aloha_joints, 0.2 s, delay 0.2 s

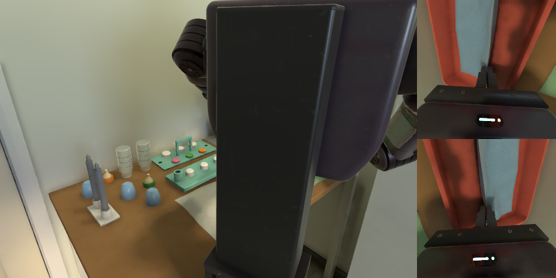R joints 37 -4 -39 54 8 -69 -42, 665 -34 33, 44 -14 -89, 85 -27 46, 2. L joints 43 7 -25 46 -33 -51 -55, 712 114 34, 44 -14 -89, -85 26 -46, 2. Torso joints 748. Base. Camera -460 -102 556, 79 45 -41, 49 -87 -1
[0.754, 0.114, -0.439, 0.811, -0.578, -0.891, -0.953, 0.02, 0.647, -0.076, -0.679, 0.937, 0.135, -1.212, -0.741, 0.02, 0.748, 0.000, 0.000, 0.000]

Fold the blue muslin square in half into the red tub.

[0.755, 0.112, -0.438, 0.799, -0.586, -0.901, -0.951, 0.00, 0.639, -0.079, -0.659, 0.935, 0.119, -1.215, -0.747, 0.00, 0.748, 0.000, 0.000, 0.000]
